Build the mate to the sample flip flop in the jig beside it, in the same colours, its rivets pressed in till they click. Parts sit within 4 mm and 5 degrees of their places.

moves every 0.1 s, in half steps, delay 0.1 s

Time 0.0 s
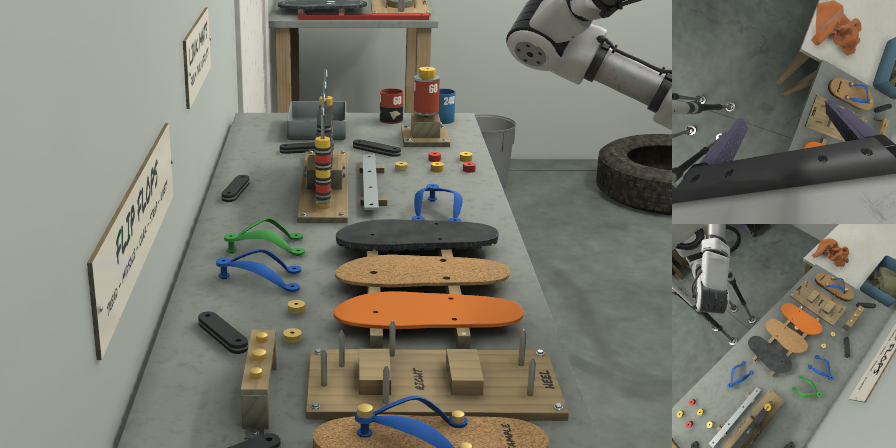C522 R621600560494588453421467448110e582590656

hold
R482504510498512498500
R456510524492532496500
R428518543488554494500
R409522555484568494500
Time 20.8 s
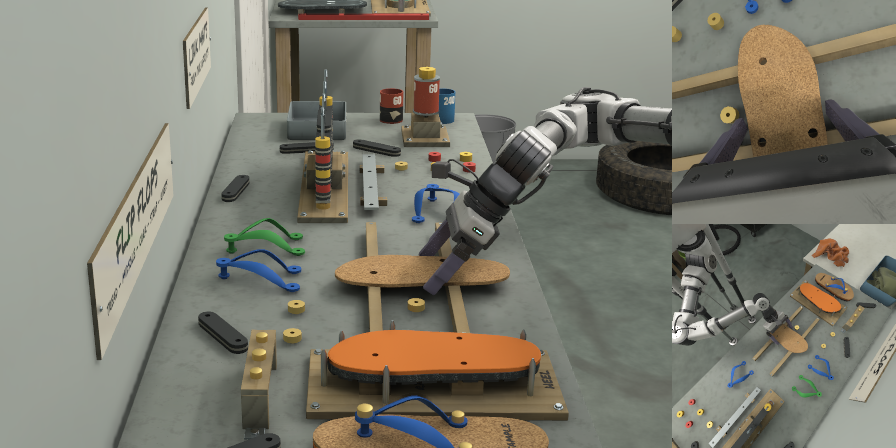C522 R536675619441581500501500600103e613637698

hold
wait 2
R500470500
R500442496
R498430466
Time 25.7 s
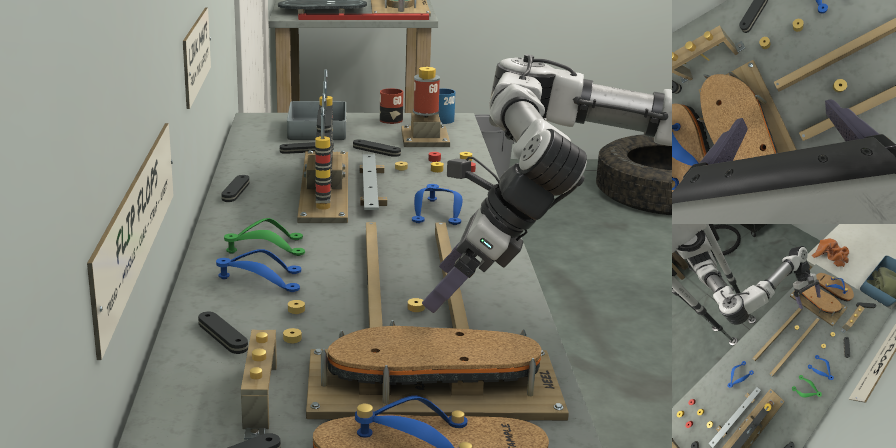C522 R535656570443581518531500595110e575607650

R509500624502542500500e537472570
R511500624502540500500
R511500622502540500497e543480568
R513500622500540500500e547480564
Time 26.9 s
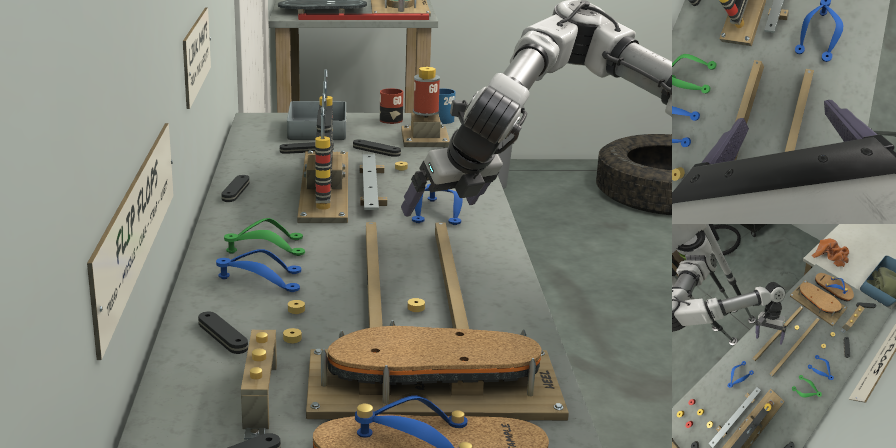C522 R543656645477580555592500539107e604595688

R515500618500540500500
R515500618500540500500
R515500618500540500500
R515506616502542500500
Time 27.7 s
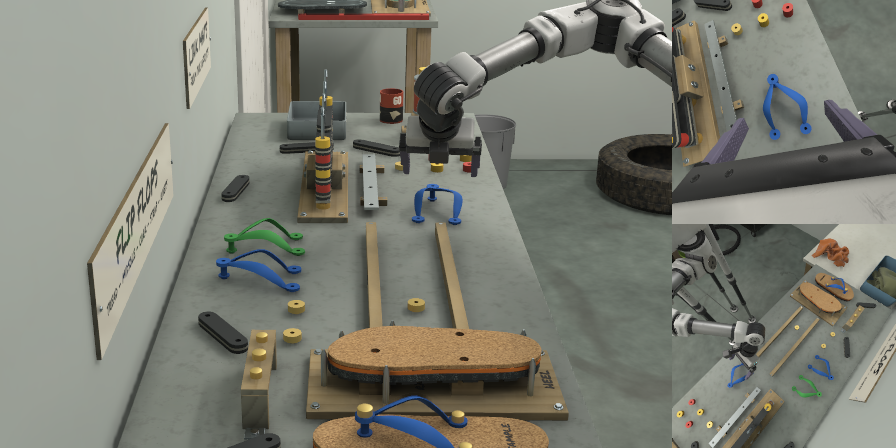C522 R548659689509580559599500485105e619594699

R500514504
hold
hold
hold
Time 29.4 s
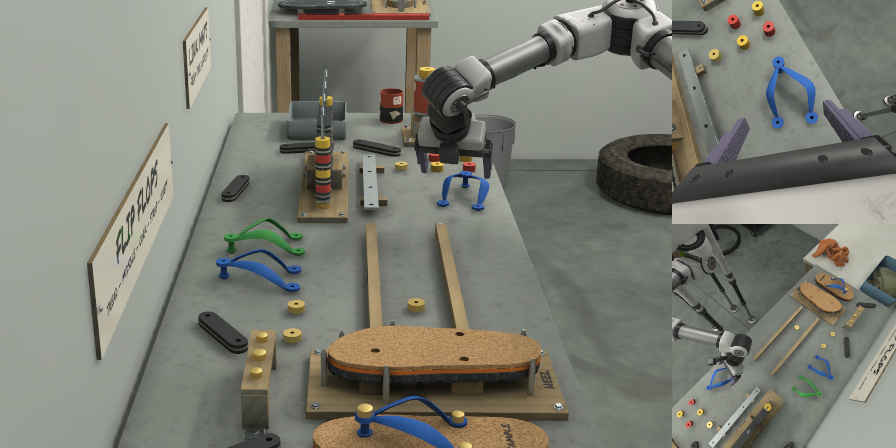C522 R558663704516580558596500473104e629596703

hold
hold
hold
hold
R508514516502502500500
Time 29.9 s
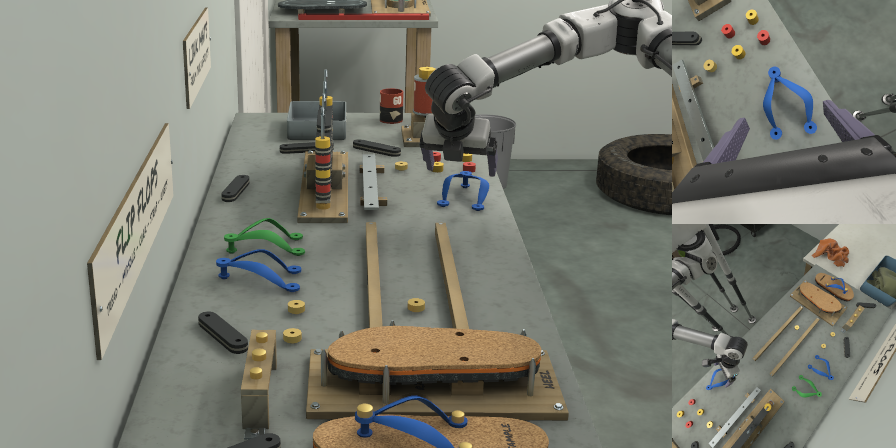C522 R560663706518580557596500470104e631596704

R516530530502502500497
R518542532500502500500
R512544522
R506546510
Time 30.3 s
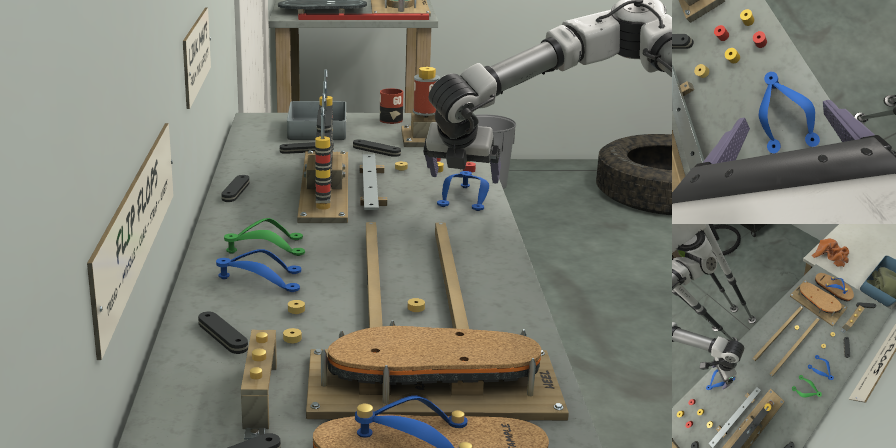C522 R562669711518580558595500469104e633598706

R502542502500500500497
R500524500
hold
hold
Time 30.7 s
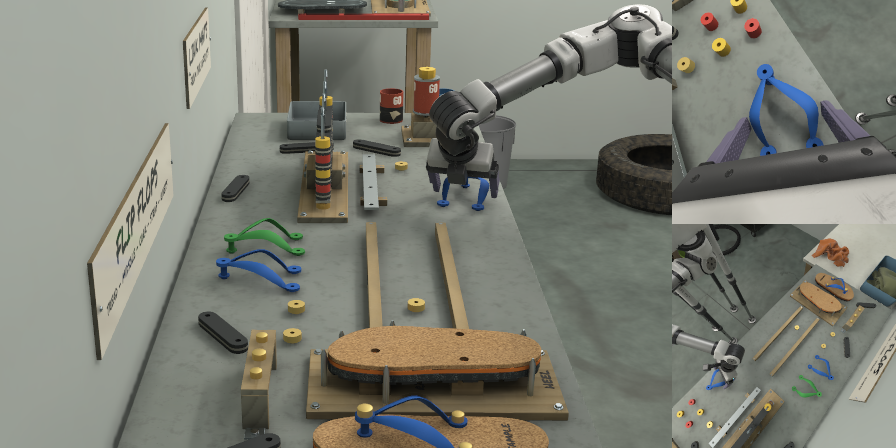C522 R563676712519580558595500469098e633602707

R500500500500500500470
hold
hold
hold
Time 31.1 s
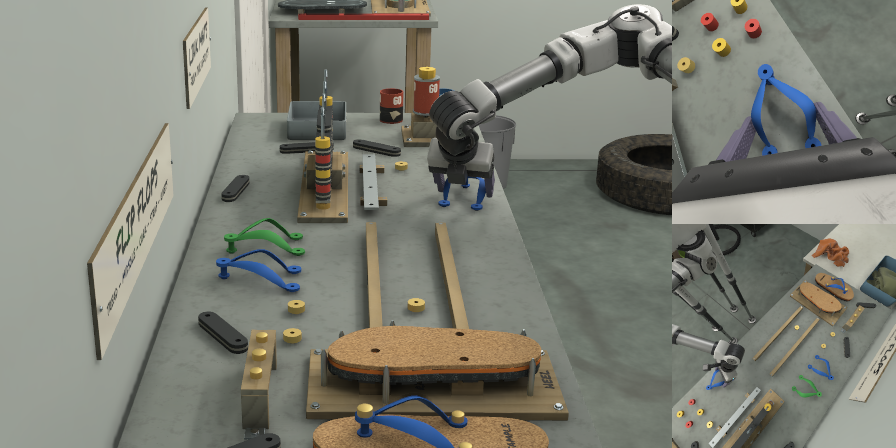C522 R563676712519580558595500469077e633602707

hold
hold
hold
R500472500
R498440498
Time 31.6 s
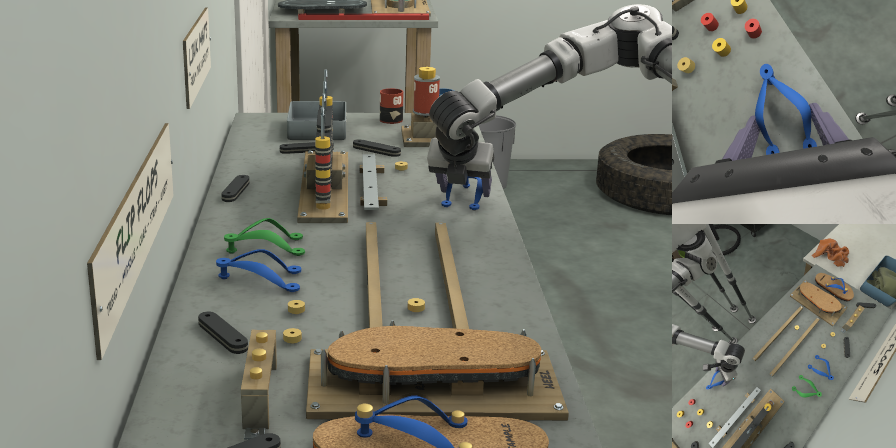C522 R563676712519580558595500469070e633602707

R498408492
R496398482500498500500
R490408454500486500500
R483432426500474500500e494466486
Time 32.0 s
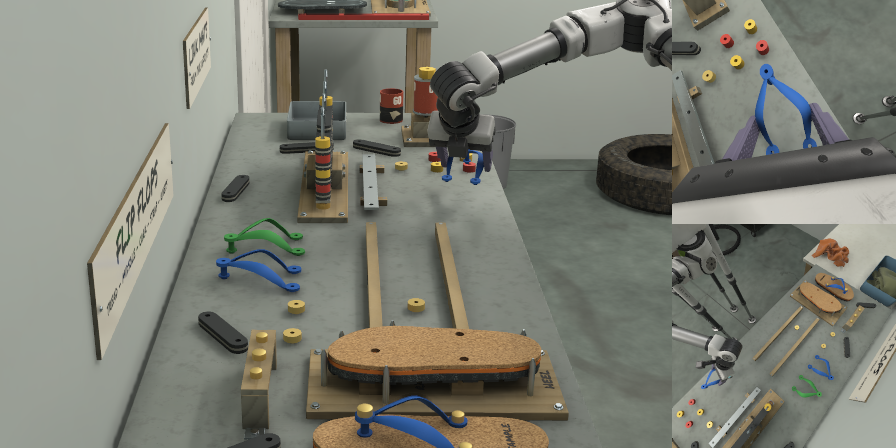C522 R562660710518580558595500470070e635593705

R477462402500466500500
R473486392500462500500
R473498384500462500500
R473500384500462498500
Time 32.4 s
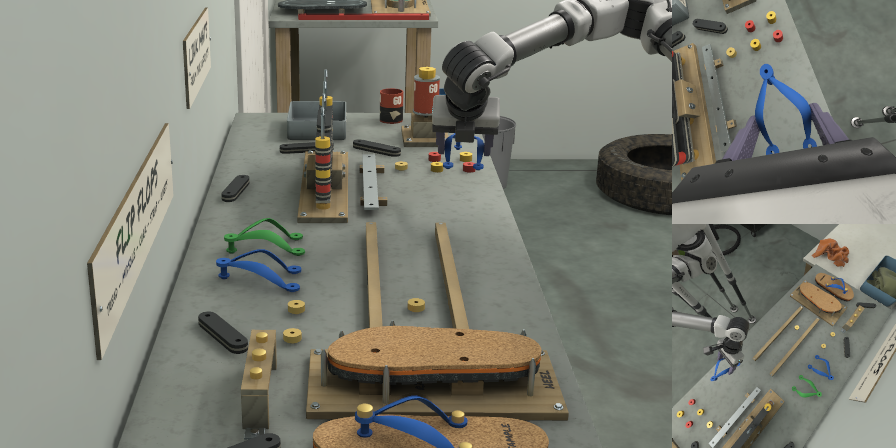C522 R558651693505580560600500491070e632588702

R473500384500462498500
R473500384500462500500
R475502384500462500500
R475500384498462500500
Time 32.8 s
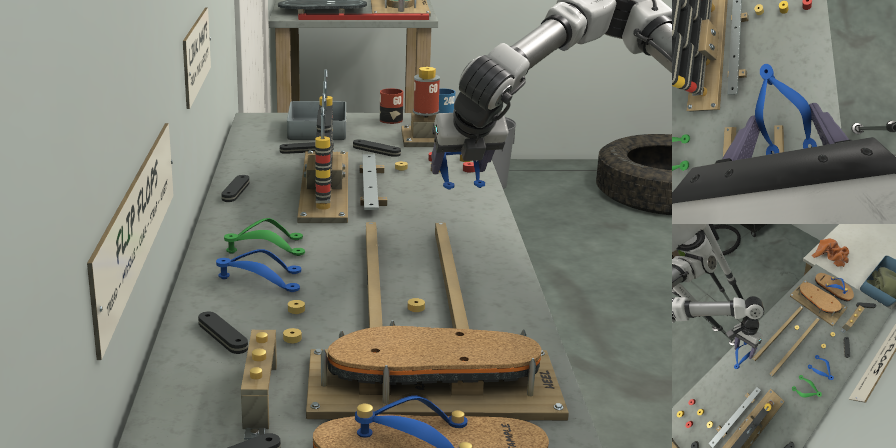C522 R553651669490579560598500518070e621587697

R473500382498462500500
R473500382498464500500
R475502382500464500500
R475502382500462500500
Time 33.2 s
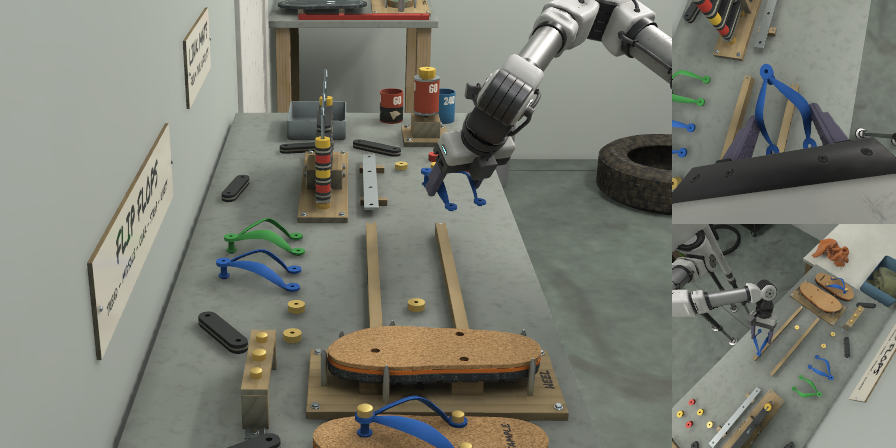C522 R548651646474580555590500543070e609586689

R475500382500462500500
R475500382500462500500
R475500380498462500500
R475502380498462500500
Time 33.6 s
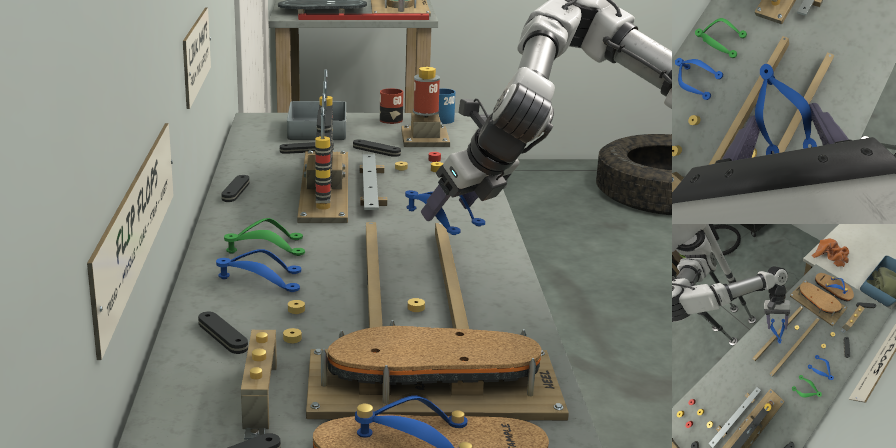C522 R543651622461580547576499565070e597586677

R477500382500462500500
R477500380500462500500
R477500380500462500500
R477502380498462500500
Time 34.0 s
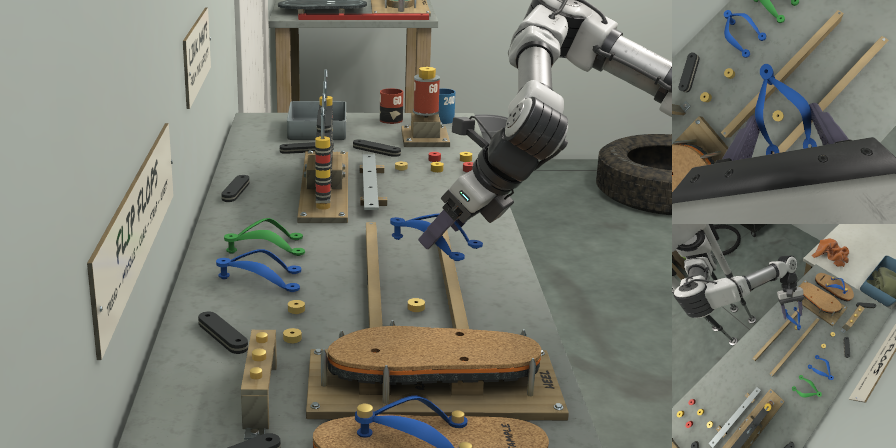C522 R538651598451580535557499582070e587588664

R479502382498462500500
R479500380498462500500
R479500380500462502500
R479500380500462502500
